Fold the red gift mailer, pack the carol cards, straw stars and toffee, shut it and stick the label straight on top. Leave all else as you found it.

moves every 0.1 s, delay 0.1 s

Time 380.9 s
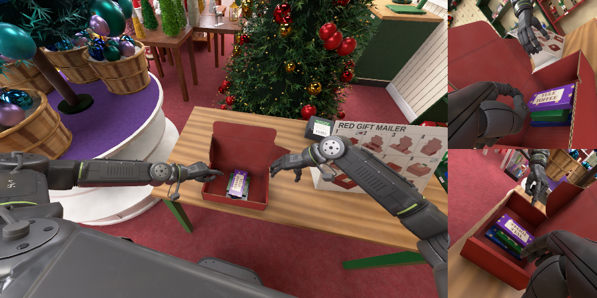C552 R560635322504600492405506530072t513497604i517582605m503582606r490582602l477583589e611587253 L489650325541591507419540458000t528435579i524407602m505466554r492468549l481468546e393579291 E515552

L541518484499504496500e526530509
R506498497 L529513489e519523505
hold
hold
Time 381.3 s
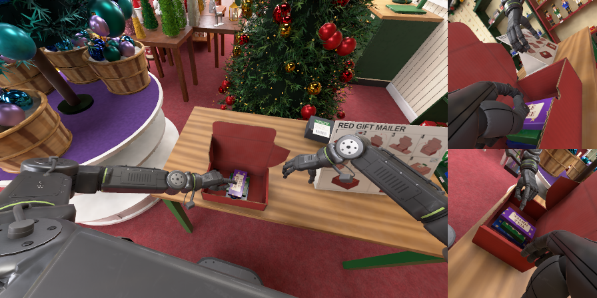C552 R565634321505600491405507531072t513497604i517582605m503582606r490582602l477583589e613584251 L500655321544590504419542460000t528435579i524407602m505466554r492468549l481468546e400587294 E515552

hold
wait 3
R499500500
L499500499
hold
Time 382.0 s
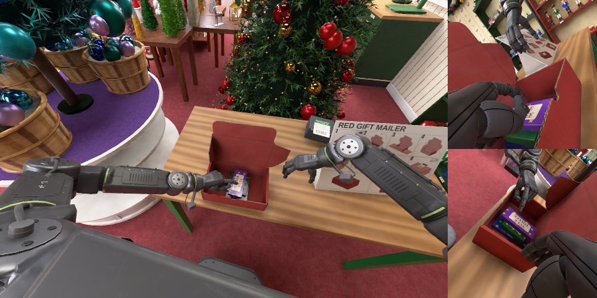C552 R565633321505599491405507531072t513497604i517582605m503582606r490582602l477583589e613584251 L500655321544590505419542460000t528435579i524407602m505466554r492468549l481468546e400587294 E515552

hold
hold
Rl500499500
Rt513507502i501506498m500503500
Rt538530496i502519493m500515499r499507499l499501500
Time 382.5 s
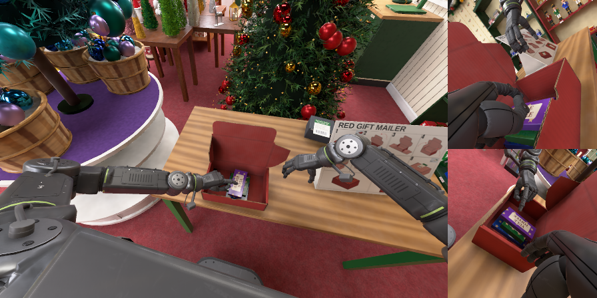C552 R565633321505600491405507531072t514497604i517582605m503582606r490582602l477582589e613584251 L500655321544590505419542460000t528435579i524407602m505466554r492468549l481468546e400587294 E515552

Rt547553481i503528486m500532492r498522494l496507496
Rt531567465i504530479m500537485r497530488l493516489
Rt498562462r497525486l492516487
Rt486540474l493516485
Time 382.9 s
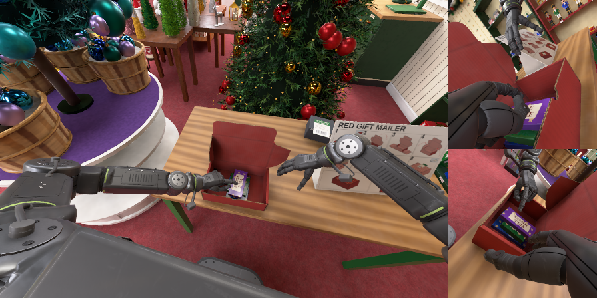C552 R565633321505600491405507531046t565558581i521615588m503619595r487609594l472592583e613584251 L500655321544590505419542460000t528435579i524407602m505466554r492468549l481468546e400587294 E515552

Rt486519487i500501499m501505494r499508493l497505494
Rt493504499i501496504m500499500r499504496l499502498
Rt495494509i501488511m500459517r501480512l500492506
Rt491488514i502484513m501418501r504434511l504465514
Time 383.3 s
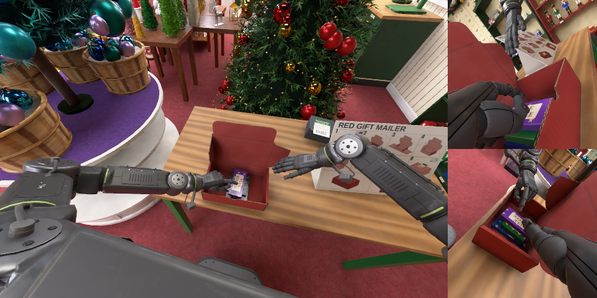C552 R565633321505600491405507531022t549585564i523617586m503623592r485618586l467601575e613584251 L500655321544590505419542460000t528435579i524407602m505466554r492468549l481468546e400587294 E515552

Rt484484513i502482512m501419465r506416478l512437498
Rt482486508m500453451r504441450l513442469
Rt489492503i500491504m500488468l504467462
Rt494498499i500494503l504494474
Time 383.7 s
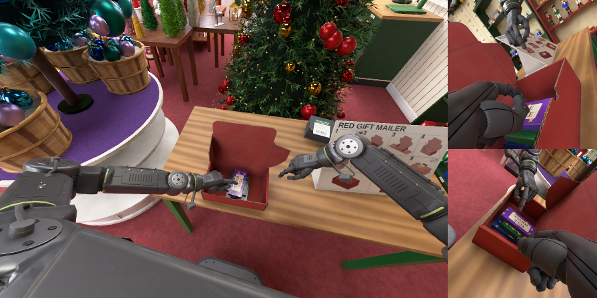C552 R565633321505600491405507531000t533570579i525598599m504534568r491532570l477538574e613584251 L500655321544590505419542460000t528435579i524407602m505466554r492468549l481468546e400587294 E515552

Rt499498501m500500494r500501495l503501490
R502500501500501500500i500498501l501501496 L501499499500500501500
R511504511502506503500t500498501m500501497l501500497 L502500498500501507500
R522509524505511506500 L501502498499501514500
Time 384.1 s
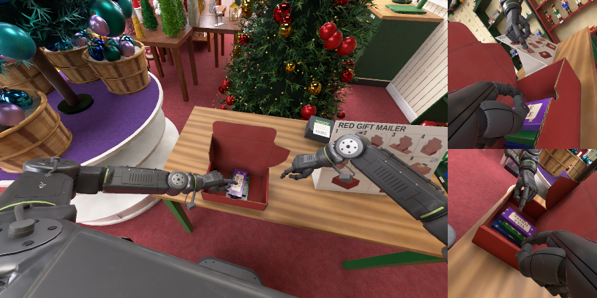C552 R565634321505599491405507531000t528567579i525592602m504533555r491532550l481531547e613584251 L500655321544590505418542460000t528435579i524407602m505466554r492468549l481468546e400587294 E515552

R531513534507516508500 L498505500500500518500
R533515538509518508500 L496508502500500520500
R522514535509517509500 L495510501501500516500
R507513529508514509500 L496511501501501512500
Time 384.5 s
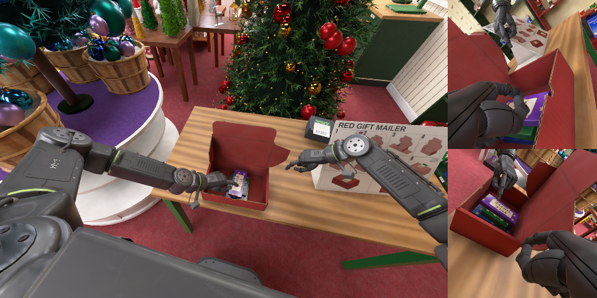C552 R575638333494600499412496548000t527566579i524592602m504534554r491532550l482531546e610588252 L499657320526596504412525461000t528435579i524408602m505466554r492468549l481468546e411572310 E515552

R488511522506510510500 L497508500
R475510517505507510500
R476507510503504508500
L500501499
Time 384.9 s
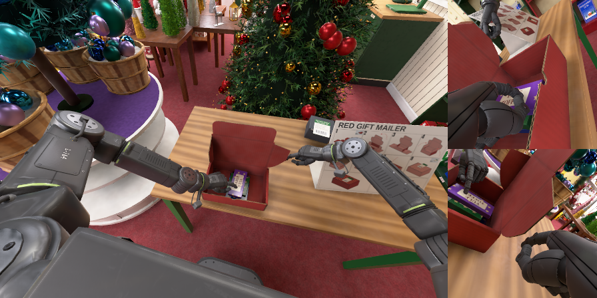C552 R571642341482598506420482557000t527566579i524592602m504534554r491532550l482531546e605593255 L498659321519598505410519461000t528435579i524407601m505466554r492468549l481468546e414570313 E515552

hold
Li500502501
hold
Li500503501
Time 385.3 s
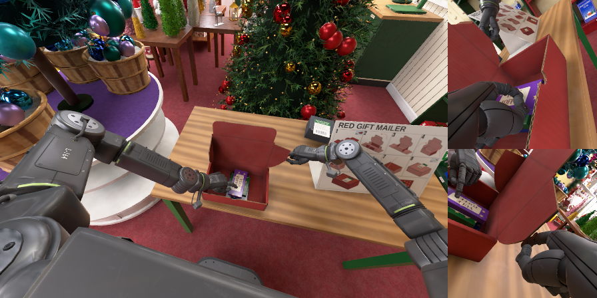C552 R569643342480598507421480558000t527566579i524592602m504534554r491532550l482531546e605593255 L498659321519598505410519461000t528435579i524407602m505466554r492468549l481468546e414570313 E515552

L500503499
R499499498 L500506499i499503501
R497500490500500504500
R494502479500500508500 L499505499
R490504472501500510500e508507476
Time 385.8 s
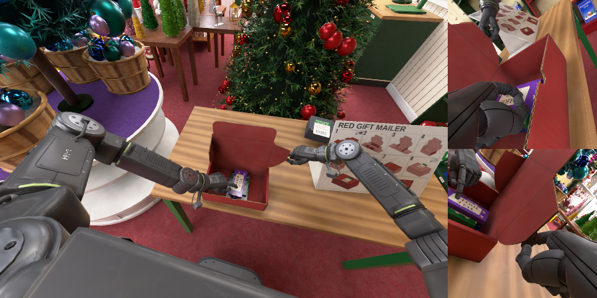C552 R568643341479598507421479558000t527566579i524592602m504534554r491532550l482531546e605594254 L499660321519598505410520462000t528435579i524405601m505466554r492468549l481468546e414571312 E515552

R487506470501500509500
R483506472502500508500
R479506474503500507500 Li499507503
R473506480504501506500
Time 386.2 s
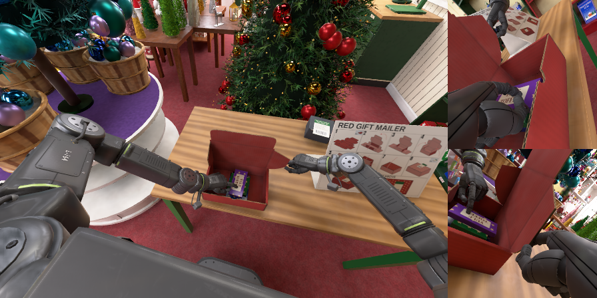C552 R563645331468594510425469558000t527566579i522591602m504534554r491532550l482531546e608597243 L498660321520598505410520462000t528435579i524404600m505466554r492468549l481468546e413572312 E515552

R468506486505503506500i503502499 Li499508503
R465505496507505506500 Li499509503
R466504504508507507500i504503499
R470502511508509506500 Li499509504
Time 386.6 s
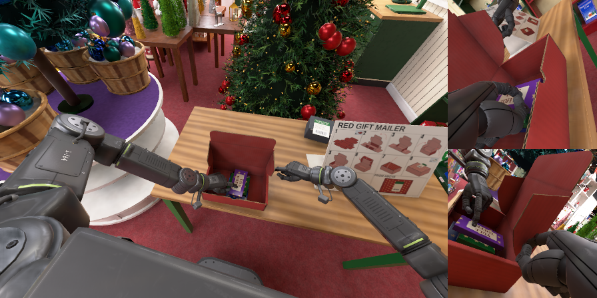C552 R554646328463591516429461559000t527566579i521590602m504534554r491532550l482531546e607600239 L498660321520598505410520462000t528435579i524405601m505466554r492468549l481468546e413572312 E515552

R474501514508510505500i504503499
R480501516508511504500i504504498 Li499510504
R485501517508511504500i503505498 Li499512504
R490501519507511503500i501505498
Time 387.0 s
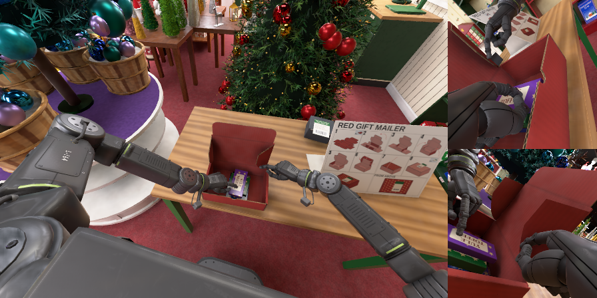C552 R545647333459586530440450562000t527566579i526590602m504534554r491532550l482531546e601607238 L499660321520598505410520462000t528435579i524405601m505466554r492468549l481468546e413572312 E515552

R494501519506510502500e490507507 Li499512504
R497500514i500504499
Li499512504
Ri499503499 Li499513504
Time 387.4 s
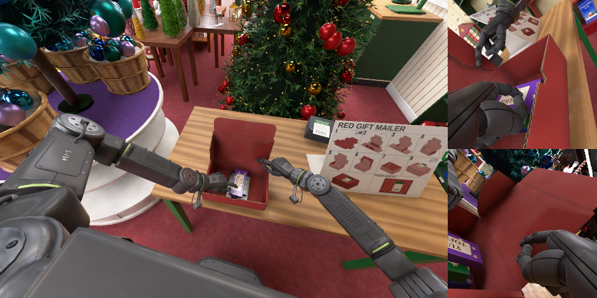C552 R543647339460583539448445565000t527566579i528593602m504534554r491532550l482531546e599608240 L499660321520598505410521462000t528435579i524405601m505466554r492468549l481468546e414572312 E515552

Ri498504499
hold
Ri497504498
Ri496501499
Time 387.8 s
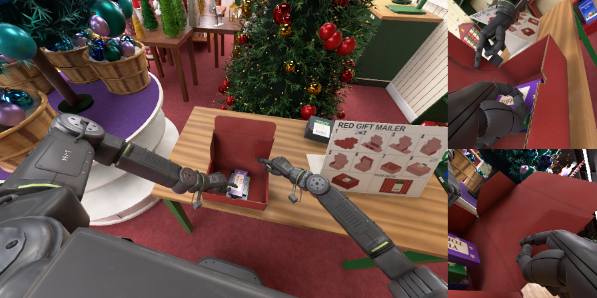C552 R543647339461583540448444565000t527566579i528594602m504534554r491532550l482531546e598608240 L499660321520598505410521461000t528435579i525406601m505466554r492468549l481468546e413572312 E515552

Ri496502499 Li499513503
Ri496502498
Ri495503498 Li498514503
Ri495503497 Li498514504
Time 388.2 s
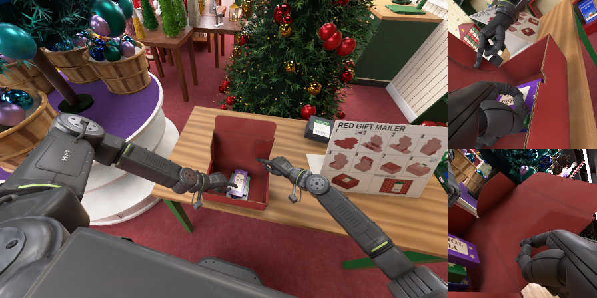C552 R543647339461583540448444564000t527566579i526593602m504534554r491532550l482531546e598608240 L499660321520598505410521461000t528435579i525407601m505466554r492468549l481468546e414572312 E515552

Ri495503497
Ri496502497 Li498513504
R500500500i496500498 Li498514504
R499500491500500501500i497502498 Li498515504
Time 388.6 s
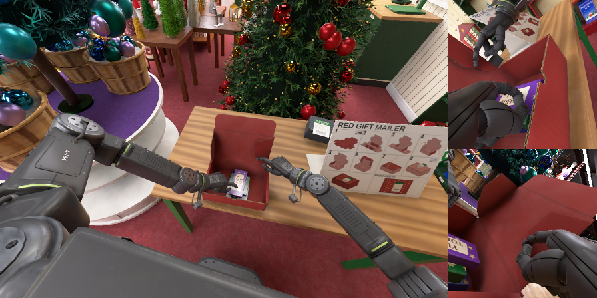C552 R543647339461583540448444564000t527566579i524595600m504534554r491532550l482531546e598608240 L499660321520598505410521461000t528435579i524407601m505466554r492468549l481468546e414572312 E515552

R498501481500499501500i497500499
R498501471499498501500i498499500
R499501466498497501500 Li498515505
R502500463498495500500 Li498516505
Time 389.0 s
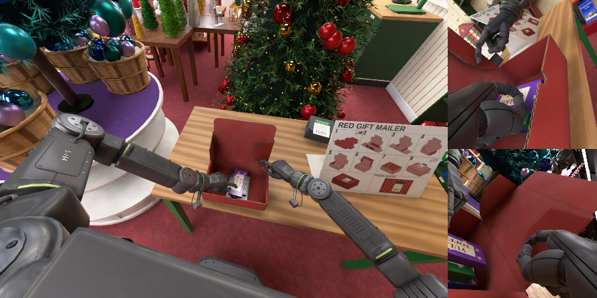C552 R543647334460582540448444564000t527566579i521595599m504534554r491532550l482531546e600608236 L499660321520598505410521462000t528435579i524407601m505466554r492468549l481468546e413572312 E515552

R504500463497495500500i500499501 Li498515504
R504499472498496500500i500499502 L499505498i498515504
Ri503501502
R500500494i503499502
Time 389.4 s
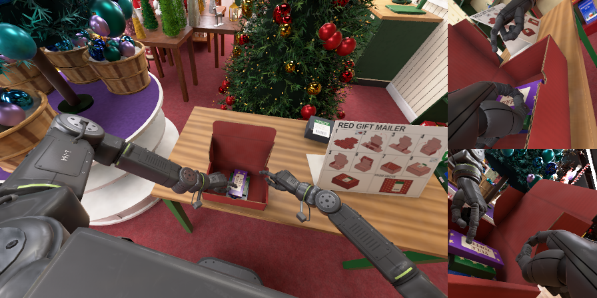C552 R544647321458583535445445563000t527566579i521593600m504534554r491532550l482531546e604606227 L499660321520598505410521462000t528435579i524408602m505466554r492468549l481468546e413572312 E515552

hold
hold
hold
hold
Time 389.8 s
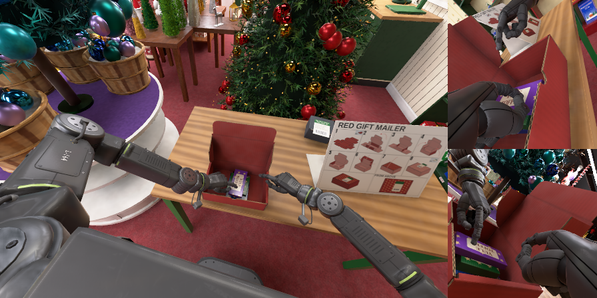C552 R544647321457583535444445562000t527566579i524593602m504534554r491532550l482531546e605606226 L499660321521598505410521462000t528435579i524408602m505466554r492468549l481468546e413572312 E515552

R497482494501497502500 L498488499500500500500
R494465488502494504500 L498472499500501498500
R491451482503492505500e517482493 L497459500500501495500
R490448479504492506500e517481492 L492457501501502494500i501497499
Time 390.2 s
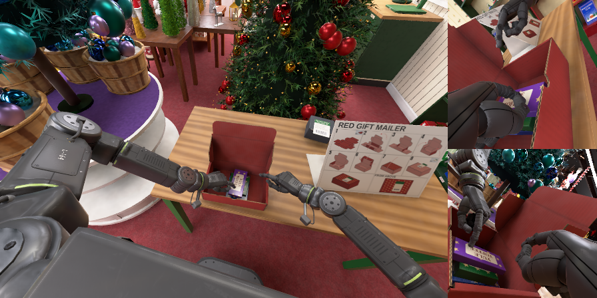C552 R543640318454582534443443560000t527566579i524592602m504534554r491532550l482531546e608603224 L498654321522597505410523462000t528435579i522421606m505466554r492468549l481468546e410567311 E515552

R490447478504492506500 L476468505501500496500i501490498
R490450479504492506500 L458481511501499499500i501490498
R492465485502494504500 L446490515501498501500i501492497
R495482492 L442492518501497502500i501495498
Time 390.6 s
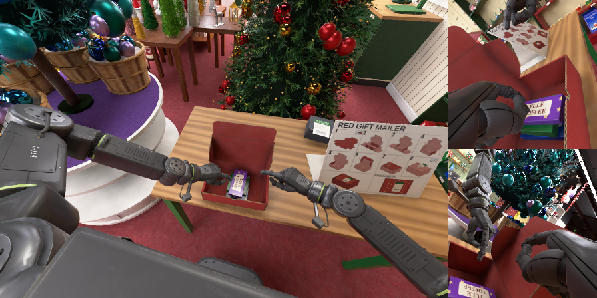C552 R539624312447578534442437553000t527566579i524592602m504534554r491532550l482531546e612598222 L492645323526596506411527462000t528435579i523413604m505466554r492468549l481468546e402562307 E515552

L442492518502497502500
L443491519502496502500
L444491518503496502500
L447490517503496502500e475497462
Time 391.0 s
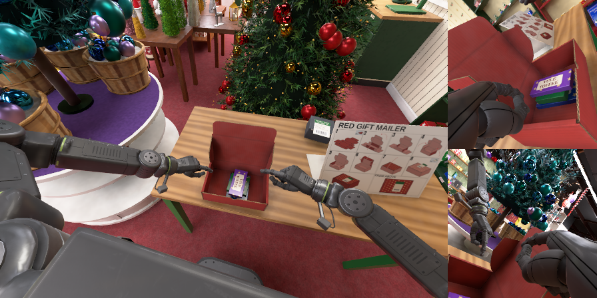C552 R539620310444576532442436551000t527566579i524592602m504534554r491532550l482531546e613596221 L470641330524597510412526459000t528435579i524408602m505466554r492468549l481468546e386557291 E515552

L462493511502497502500e483500472
L479497505
hold
hold
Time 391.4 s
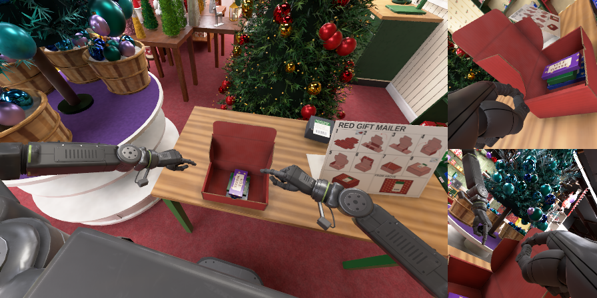C552 R539620310444576532442436550000t527566579i524592602m504534554r491532550l482531546e614596222 L458639335522597512413525457000t528435579i524408602m505466554r492468549l481468546e382557284 E515552

hold
L501499499
hold
Rt501500500i500502499
